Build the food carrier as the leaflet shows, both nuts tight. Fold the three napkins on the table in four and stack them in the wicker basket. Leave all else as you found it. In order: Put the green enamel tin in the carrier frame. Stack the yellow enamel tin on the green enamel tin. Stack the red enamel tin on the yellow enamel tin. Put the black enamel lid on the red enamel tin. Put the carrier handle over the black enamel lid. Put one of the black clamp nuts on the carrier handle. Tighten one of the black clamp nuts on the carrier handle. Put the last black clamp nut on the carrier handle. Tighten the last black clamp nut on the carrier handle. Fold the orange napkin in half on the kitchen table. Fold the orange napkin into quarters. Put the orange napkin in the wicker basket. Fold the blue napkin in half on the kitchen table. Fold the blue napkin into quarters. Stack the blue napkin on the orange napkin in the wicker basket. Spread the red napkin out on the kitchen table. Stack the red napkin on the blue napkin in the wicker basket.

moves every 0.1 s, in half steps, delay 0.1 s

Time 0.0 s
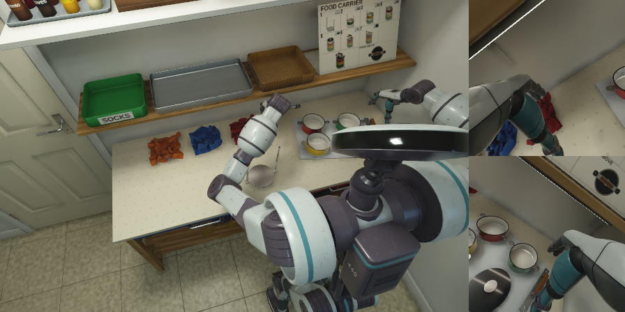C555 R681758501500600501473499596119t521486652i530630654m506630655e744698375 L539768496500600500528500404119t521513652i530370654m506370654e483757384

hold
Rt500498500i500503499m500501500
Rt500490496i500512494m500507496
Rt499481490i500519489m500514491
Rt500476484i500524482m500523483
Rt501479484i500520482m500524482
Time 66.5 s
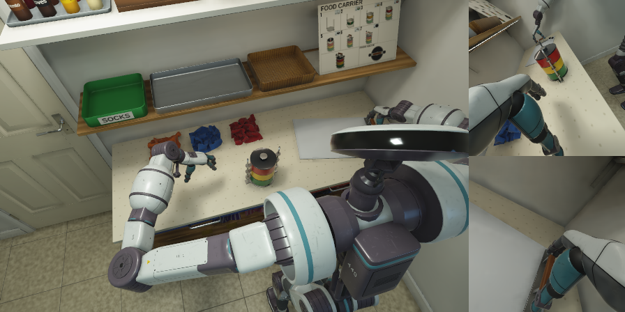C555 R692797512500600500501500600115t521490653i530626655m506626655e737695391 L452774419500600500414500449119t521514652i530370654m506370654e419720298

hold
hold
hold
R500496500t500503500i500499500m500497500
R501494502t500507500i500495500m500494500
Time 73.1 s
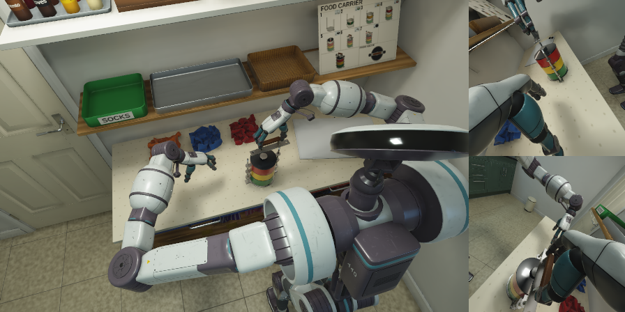C555 R533739437501600500405501467081t521508653i530614654m505604654e669708447 L452774419499600500414499449119t521514652i530370654m506370654e419720298

R478514491
R493512498499498503500
hold
R502502499500500500500
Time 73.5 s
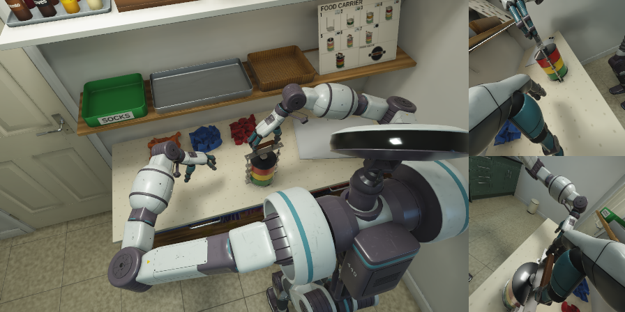C555 R529742435500600500407500464081t521508653i530614654m505604654e662710448 L452773419500600500414500449119t521514652i530370654m506370654e418721298

hold
hold
hold
hold
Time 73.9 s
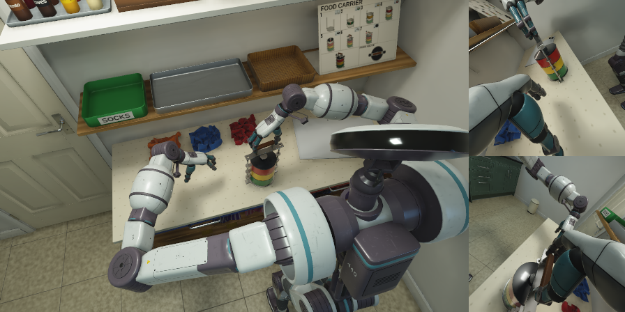C555 R529742435500600500407500464081t521508653i530614654m505604654e662710448 L452774419500600500414500449119t521514652i530370654m506370654e418721298

hold
R499504503
R498510505501500497500
R497512503
R499508503
R500510500
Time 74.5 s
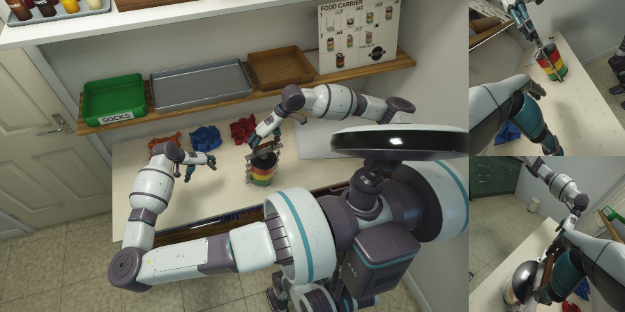C555 R529743436501600501407501464081t521508653i530614654m505604654e662711448 L452774419500600500414500449119t521514652i530370654m506370654e418721298

R502510499
R502512499
R500512500
R500510500
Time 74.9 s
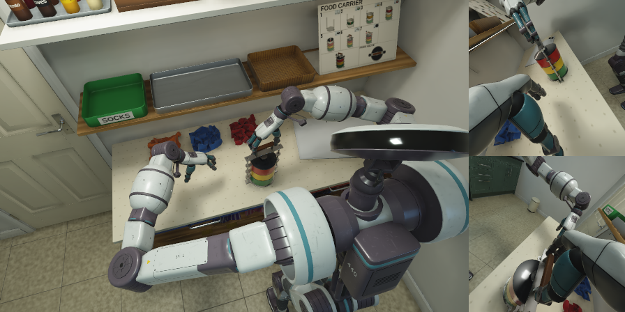C555 R529746436501600501407501464081t521508653i530614654m505604654e662712448 L452774419500600500414500449119t521514652i530370654m506370654e418721298

R500506500t501519499i498482500m502500500
hold
R500500500
hold
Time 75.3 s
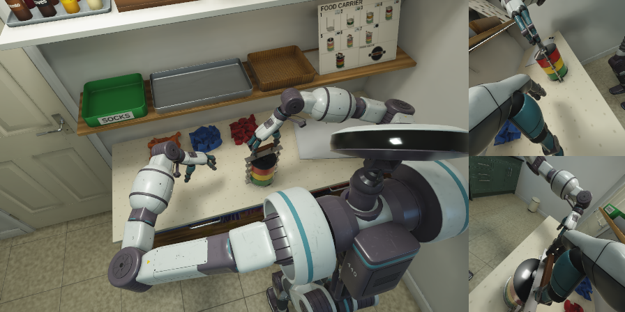C555 R529748436501600500407501464081t521508653i530614654m506604654e662713447 L452774419500600500414500449119t521514652i530370654m506370654e418721298

hold
R500504500
R500508500
R500510500
R500508500
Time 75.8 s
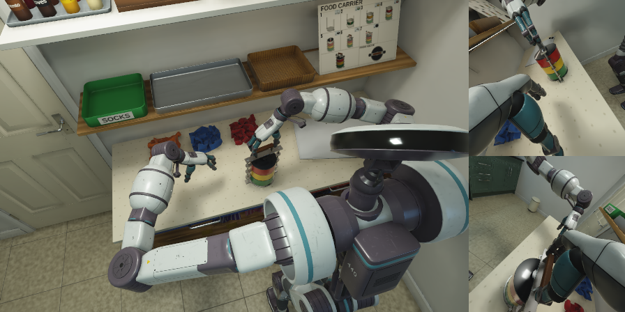C555 R529749436501600501407501464081t521508653i530614654m506604654e662713447 L452774419500600500414500449119t521514652i530370654m506370654e418721298

R500506500
R500504500
hold
Rt503519499
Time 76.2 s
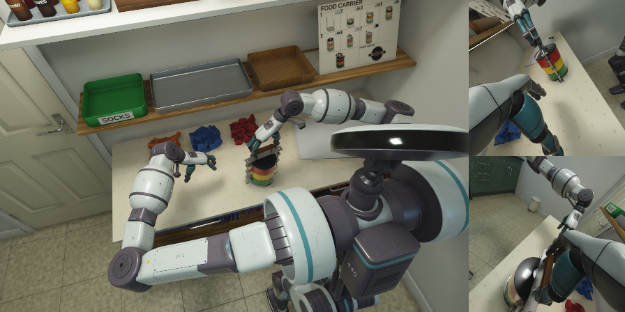C555 R529750436501600501407501464081t521508653i530614654m506604654e662714447 L452774419500600500414500449119t521514652i530370654m506370654e418721298

hold
hold
R500500500t502518500i498484501
Rt502509501i499492502m501504501
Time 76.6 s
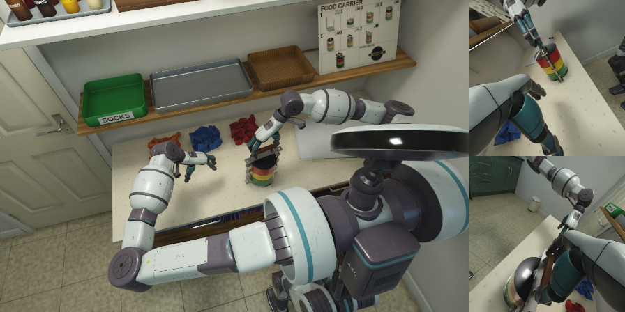C555 R529751436501600501407501464081t522508653i530614654m506604654e662714447 L452774419500600500414500449119t521514652i530370654m506370654e418721298

Rt501497502i501503502m501511501
Rt500486501i503512500m502512501
Rt500484499i503510499m502522499
Rt499484497m502517499
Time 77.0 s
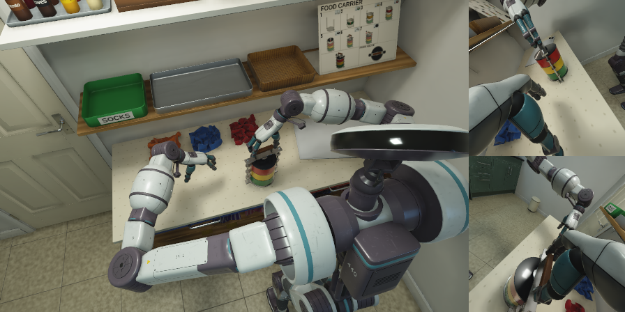C555 R529750436501600501407501464092t522504655i531619656m507613655e662714447 L452774419500600500414500449119t521514652i530370654m506370654e418721298

Rt500490497i501505498
hold
Ri500502500
Ri500501500m500501500
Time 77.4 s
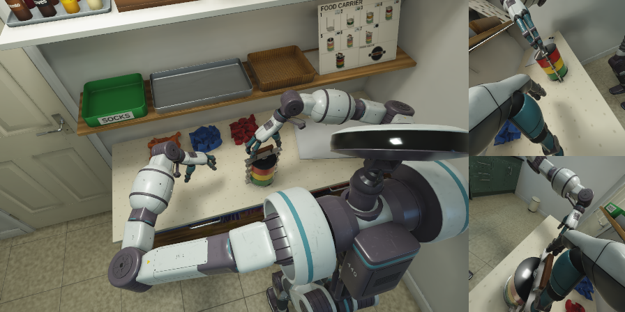C555 R529751436501600501407501464119t522488652i534629654m509629654e662714447 L452774419500600500414500449119t521514652i530370654m506370654e418721298

hold
hold
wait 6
R500482500
R502462499500502500500
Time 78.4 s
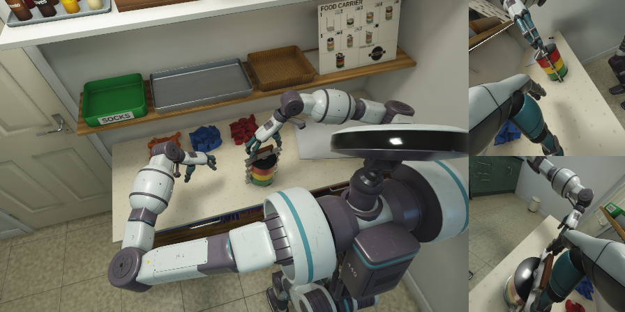C555 R529751436501600501407501464119t522487652i534629654m509630654e662714447 L452774419500600500414500449119t521514652i530370654m506370654e418721298

R510450503500508500500
R524454506500514500500
R551464511501522502500e559474487
R574478518499526503500e587478475
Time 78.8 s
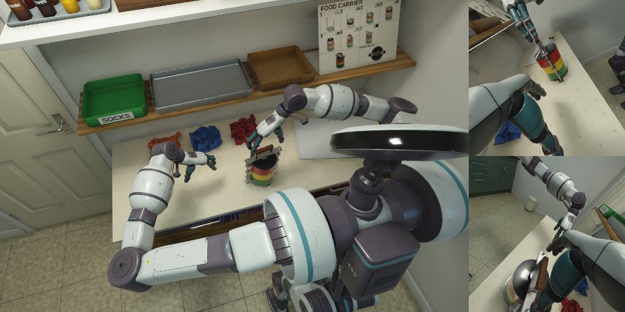C555 R530743437501600501405501468119t522487652i534629654m509630654e664710447 L452774419500600500414500449119t521514652i530370654m506370654e418721298

R588490519498526501500
R590498521498526501500t499507502i500496501m500498500
R588502519500526500500t499511502i500492501m500495500
R586506520499526498500t500513501i500489501m500491500
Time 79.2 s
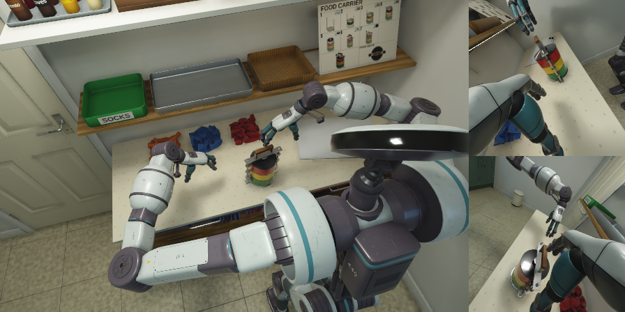C555 R545739440500600500401500486119t522487652i534629654m509630654e684707441 L452774419500600500414500449119t521514652i530370654m506370654e418721298

R585510518499526498500t500512500i500489500m500490500
R586512520500524500500t500510500i500490500m500489500e585480442
R587516518500524500500t500510500i500490500m500489500e584478438
R587518518499524498500t500510500i500490500m500489500e580476437
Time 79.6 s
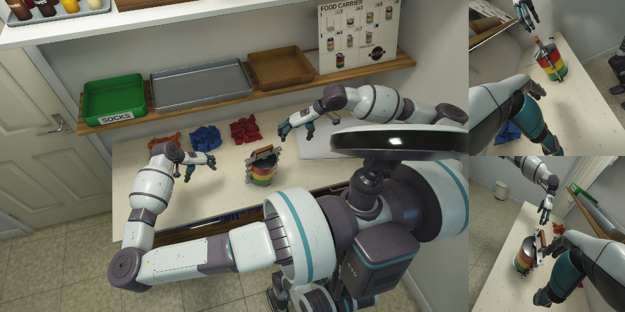C555 R564740445500600500400500505096t522502653i534616655m509620654e703704429 L452774419500600500414500449119t521514652i530370654m506370654e418721298

R587522518499524498500t500511500i500489500m500489500
R585520518500524500500t500511500i500489500m500489500
R585524516500524500500t500509500i500489500m500489500
R585524516501524497500t500508500i500489500m500488500
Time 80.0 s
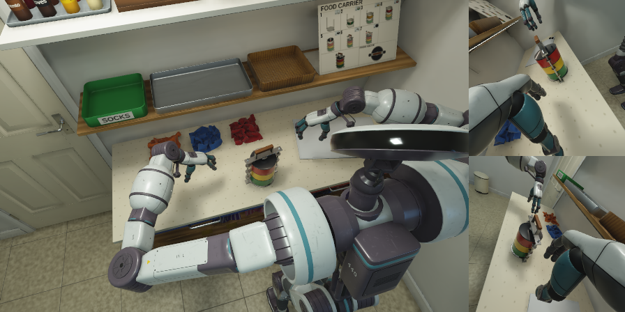C555 R584745449499600500403499525067t521516653i533601655m509605654e720699415 L452774419500600500414500449119t521514652i530370654m506370654e419720298

R585524516501524497500t500507500i500495500m500489500
R583526517500522500500t500501500i500496500m500495500
R583528517500522500500t500502500m500496500
R585528516500524500500i500497500m500499500
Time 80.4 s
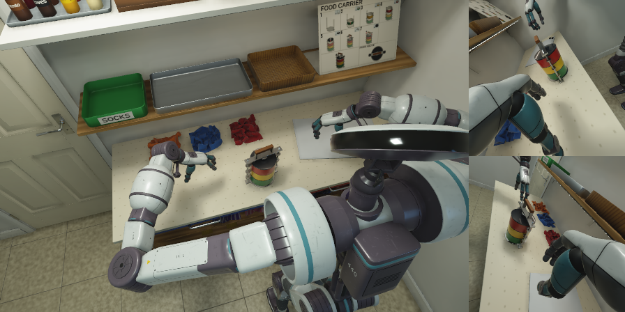C555 R602750453500600500409500541048t521524653i533592655m509592654e732693400 L452774419500600500414500449119t521514652i530370654m506370654e419720298

R585528516500524500500t500506499i500496499m500497499
R585528516499524498500t500502500i500500499m500499500
R583528517501524497500i500501500
R583528517502524499500
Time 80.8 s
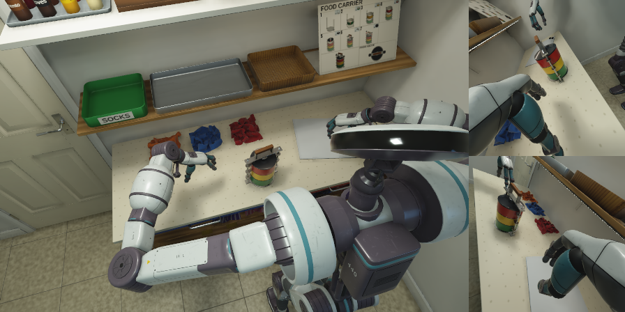C555 R618755456499600500416500555043t521526653i533589654m509590654e740686387 L452774419500600500414500449119t521514652i530370654m506370654e419721298

R585530516500522500500t500499500
R584528514500522500500
R584528514500520500500
R585530516499520498500
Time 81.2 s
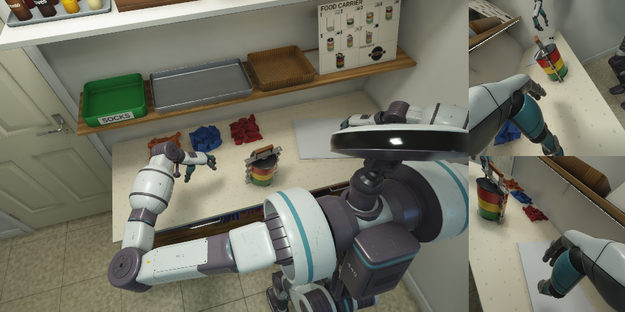C555 R638762460500600500428500570045t521526653i533591655m509590654e745678376 L452774419500600500414500449119t521514652i530370654m506370654e419721298

R585530516501520497500
R582532515502520499500e506480470
R581536513500520500500e507484472
R579538514500520500500e503490480
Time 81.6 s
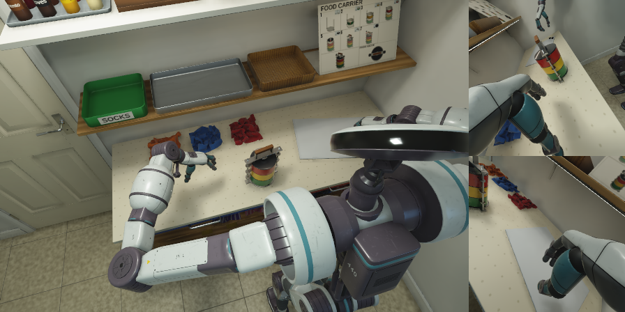C555 R656769464500600500439500579045t521525653i533591655m509590654e747672368 L452774419500600500414500449119t521514652i530370654m506370654e419720298

R579544512499522498500
R573548514502522499500
R567554514502522499500
R559564511501518497500
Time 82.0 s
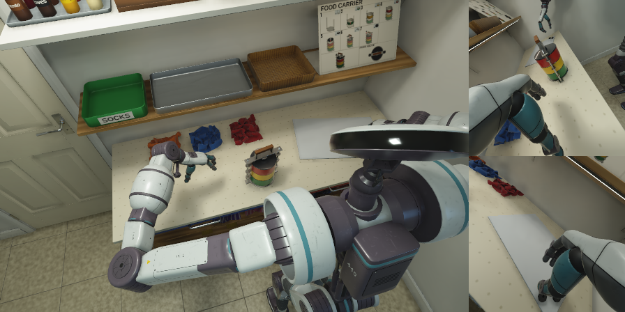C555 R672777467500600500452500588045t521525653i533591655m509590654e748670365 L452773419500600500414500449119t521514652i530370654m506370654e418721298

R550574508499510498500
R538578505
R525568504
R514550503502500499500
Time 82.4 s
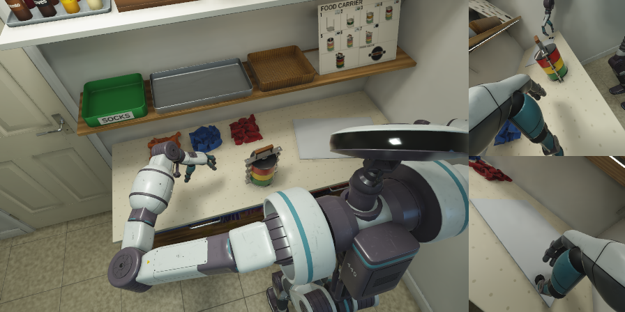C555 R683793469500600499460501592045t521525653i533591655m509590654e747673368 L452774419500600500414500449119t521514652i530370654m506370654e418721298

R507534502
R502526499
R500516500
R500508500
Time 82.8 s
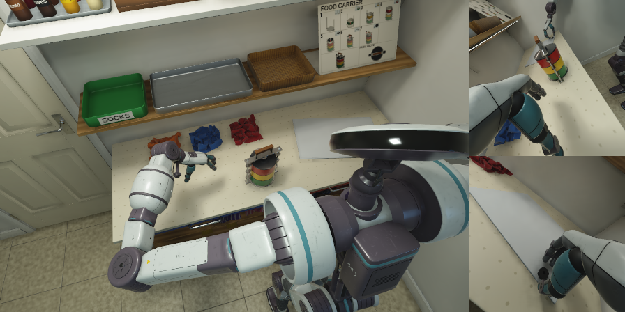C555 R685801469500600500460500592045t521525653i533591655m509590654e747677371 L452773419500600500414500449119t521514652i530370654m506370654e418721298

hold
hold
hold
R500508500
R500514500t500502500i500498500m500499500
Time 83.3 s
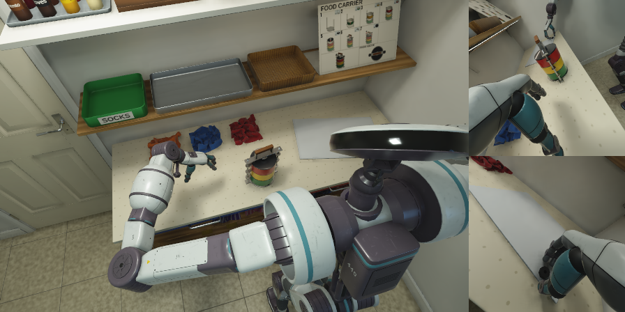C555 R685802469500600500460500592045t521525653i533591655m509590654e747677371 L452774419500600500414500449119t521514652i530370654m506370654e418721298

R500514500t500504500
R500506500t500502500
hold
Rt500499500
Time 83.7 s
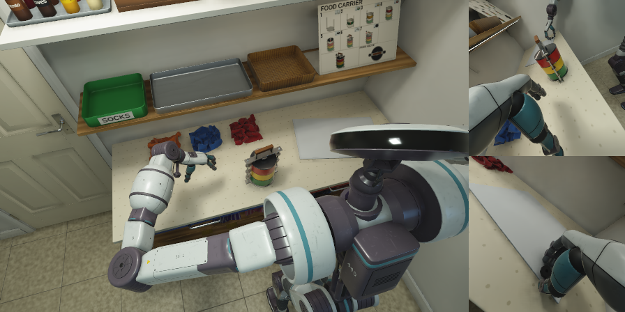C555 R685804469500600500460500592041t521528653i533589655m509589654e746679372 L452774419500600500414500449119t521514652i530370654m506370654e418721298

R500502500
Rt500503500i500496500m500497500
Rt500507500i500493500m500493500
Rt500510500i500490500m500490500
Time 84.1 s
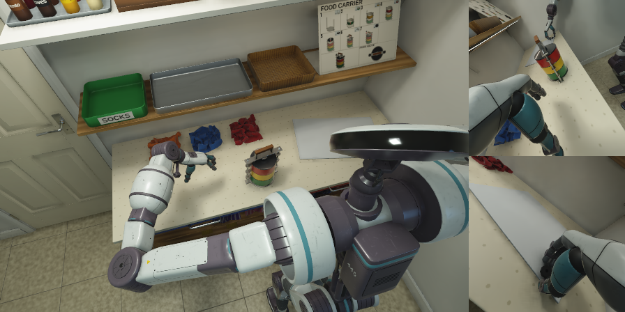C555 R685804469500600500460500592039t521529653i534588655m509588654e746679372 L452774419500600500414500449119t521514652i530370654m506370654e418721298

Rt500511500i500488500m500489500
Rt500511500i500488500m500489500
Rt500502499i500498499m500499499
Rt501508497i499498498m500498498
